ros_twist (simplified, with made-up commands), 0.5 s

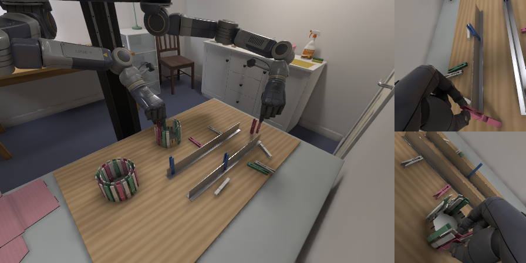R 387 101 81, 7 3 -100, 85 52 8, 3, tips 15 35 124, 15 62 125, 7 44 63, -10 43 56, -22 42 51. L 540 461 106, 0 0 -100, -73 69 0, 0, tips 15 -36 123, 17 -55 125, 7 -44 70, -10 -40 62, -21 -40 56. Base. Camera 942 -14 473, -70 36 -61, 42 90 4

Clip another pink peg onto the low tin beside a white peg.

right_twist: {linear: {x: 0.002, y: -0.034, z: 0.085}, angular: {x: 0.00, y: 0.00, z: 0.09}}
right_gripper: {position: 0.015}
right_thumb: {thumb_x: 0.000, thumb_y: -0.013, thumb_z: -0.001}
right_index: {index_x: -0.001, index_y: 0.009, index_z: -0.001}
right_middle: {middle_x: 0.000, middle_y: 0.000, middle_z: 0.017}
right_ring: {ring_x: 0.001, ring_y: -0.004, ring_z: 0.016}
right_little: {little_x: 0.000, little_y: -0.003, little_z: 0.012}
left_twist: {linear: {x: -0.025, y: -0.108, z: 0.113}, angular: {x: -0.02, y: -0.02, z: 0.41}}
left_gripper: {position: 0.000}
left_thumb: {thumb_x: 0.000, thumb_y: 0.000, thumb_z: 0.000}
left_index: {index_x: 0.000, index_y: 0.000, index_z: 0.000}
left_middle: {middle_x: 0.000, middle_y: 0.000, middle_z: -0.007}
left_ring: {ring_x: 0.000, ring_y: -0.003, ring_z: -0.006}
left_little: {little_x: -0.001, little_y: 0.000, little_z: -0.006}
cmd_vel: {linear: {x: 0.000, y: 0.000}, angular: {z: 0.000}}
